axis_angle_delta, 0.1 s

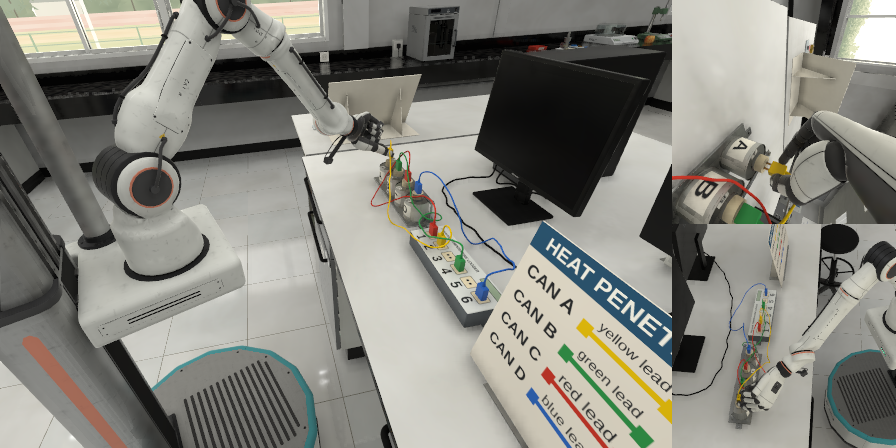R 805 184 127, 77 -36 -52, 38 92 -9, 8, tips 23 47 177, 22 88 178, 9 64 89, -14 61 79, -31 59 72. Camera 75 -687 590, 42 71 -56, 85 -53 -4

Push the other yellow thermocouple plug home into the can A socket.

position: 0.0 -0.2 -0.2; rotation: -0.72 0.60 -0.35 0.1; gripper: 0.0; thumb: 0.0 0.8 -0.2; index: 0.1 -0.8 -0.2; middle: 0.1 0.0 0.1; ring: 0.0 0.0 0.0; little: 0.1 0.0 0.0
